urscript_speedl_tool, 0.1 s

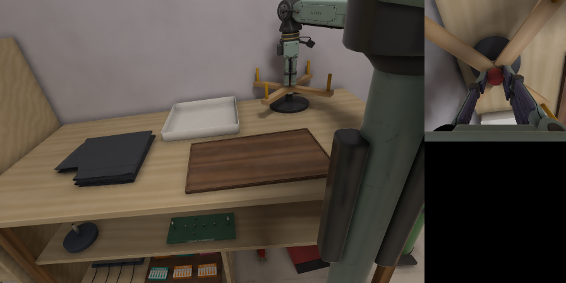R 267 303 922, 0 100 0, -19 0 -98, 32. Base. Camera 417, -8 51 86, 99 15 0

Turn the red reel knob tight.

speedl(in_tool([0.000, 0.000, 0.000, 0.00, -0.01, 1.55]), a=5)
rq_move(255)
set_base([0.000, 0.000, 0.00])
